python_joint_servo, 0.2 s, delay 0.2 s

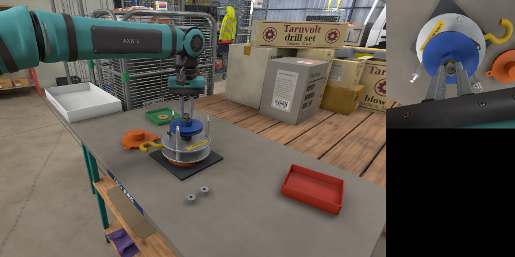R joints -1 5 88 0 86 -51, 712 5 175, 0 0 -100, -78 62 0, 17. Base. Camera 260 -521 454, 61 66 -43, 74 -67 2
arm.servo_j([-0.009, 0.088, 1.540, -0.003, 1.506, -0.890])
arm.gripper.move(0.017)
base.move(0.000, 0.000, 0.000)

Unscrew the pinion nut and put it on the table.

arm.servo_j([-0.007, 0.088, 1.540, 0.002, 1.506, -1.866])
arm.gripper.move(0.009)
